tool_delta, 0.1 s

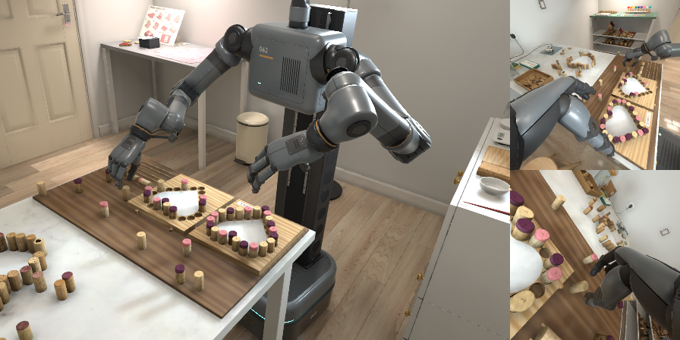R -358 598 1010, -26 97 6, -41 -5 -91, 21, tips 16 21 124, 26 72 125, 6 44 75, -13 40 67. L 77 394 738, -2 86 51, 97 -10 22, 96, tips 17 13 122, 29 -106 123, 6 -107 125, -18 -107 121. Base. Camera 675, 3 47 88, 100 -6 0

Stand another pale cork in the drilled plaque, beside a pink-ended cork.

R501500501500500500501t500499500i500500500m500500500r500500500 L500500500 B500500500
